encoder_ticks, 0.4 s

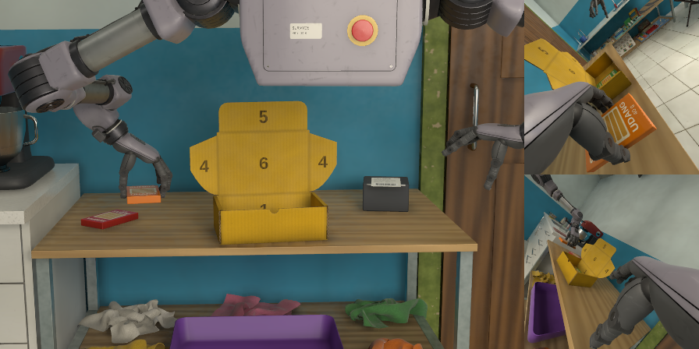R joints -26 73 120 142 -30 -88, 371 -271 1007, 28 50 -82, 41 71 57, 96, tips 15 -10 123, 26 103 125, 5 104 125, -16 104 122, -39 99 105. L joints -11 64 103 95 -65 -71, 382 448 935, 6 2 -100, -30 95 0, 71, tips 15 -2 125, 24 -88 125, 5 -88 126, -14 -88 122, -36 -84 110. Torso joints 537. Base. Camera -1363 -77 1309, 97 14 -18, 14 -99 -1
1752,2883,3410,3667,1710,1047,96,15,-10,123,26,103,125,5,104,125,-16,104,122,-39,99,105,1917,2780,3224,3134,1305,1244,71,15,-2,125,24,-88,125,5,-88,126,-14,-88,122,-36,-84,110,537,0,0,2048

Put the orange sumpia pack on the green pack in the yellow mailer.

1751,2885,3409,3671,1710,1045,96,15,-10,123,26,104,125,5,105,125,-16,104,122,-40,102,103,1960,2685,3328,3012,1239,1370,56,15,-10,125,24,-83,125,5,-86,125,-14,-86,122,-36,-84,109,537,0,0,2048
